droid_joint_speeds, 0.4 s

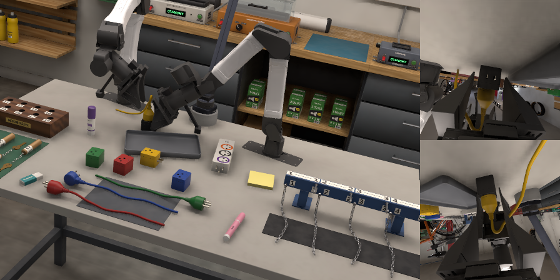R joints 17 -13 130 67 36 -95, 213 -137 95, -27 76 -59, -94 -34 0, 54. L joints 72 4 139 -16 93 1, 192 -80 25, 29 -74 -61, 93 36 1, 58. Camera 1614 781 819, -81 -37 -45, -47 87 13

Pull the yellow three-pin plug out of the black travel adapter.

[0.00, 0.01, 0.00, -0.01, 0.02, -0.03, 0.28, -0.01, 0.03, -0.02, -0.04, -0.01, 0.00, 0.61]
